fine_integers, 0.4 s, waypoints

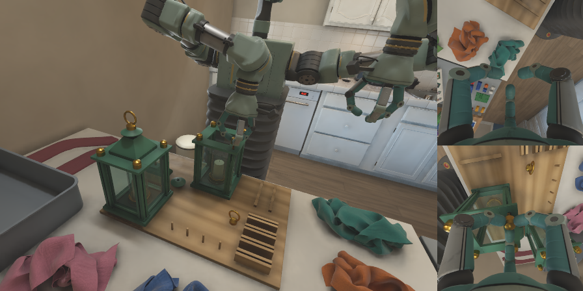R 423 57 230, 8 -6 -100, 78 -62 10, 16, tips 0 -17 132, 14 7 132, -13 7 132. L 369 371 361, -1 0 -100, -56 -83 0, 29, tips 0 23 133, 19 -11 133, -20 -11 133. Base. Camera 963 186 530, -83 -27 -50, -36 93 9
42254,5678,23015,27484,13335,724,1562,0,-1682,13201,1368,719,13183,-1344,700,13166,36930,37072,36055,30004,-9245,-74,2906,0,2277,13292,1935,-1112,13258,-1964,-1101,13284,0,0,0

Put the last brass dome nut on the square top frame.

42190,5719,21665,27604,13383,756,104,0,-1135,12853,689,261,12770,-837,395,12858,36901,37080,36060,30006,-9247,-76,2876,0,2271,13292,1949,-1111,13254,-1982,-1119,13297,2,13,3
